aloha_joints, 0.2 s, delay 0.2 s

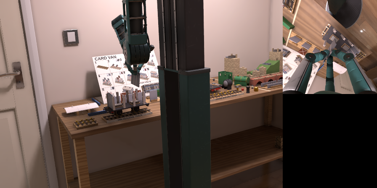R joints 98 -5 128 -38 -103 -119, -23 -267 215, 2 -7 -100, 99 11 1, 3, tips 0 -10 154, 8 5 153, -9 5 153. Torso joints 843. Base. Camera 529 1000 436, -40 -88 -24, -90 43 -7
[1.718, -0.085, 2.227, -0.665, -1.805, -2.076, 0.02, 0.000, -0.010, 0.154, 0.008, 0.005, 0.153, -0.009, 0.005, 0.153, 0.843, 0.000, 0.000, 0.000]

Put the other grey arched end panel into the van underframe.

[1.760, -0.107, 2.195, -0.680, -1.796, -1.999, 0.00, 0.000, -0.003, 0.151, 0.003, 0.002, 0.150, -0.005, 0.002, 0.150, 0.843, 0.000, 0.000, 0.000]
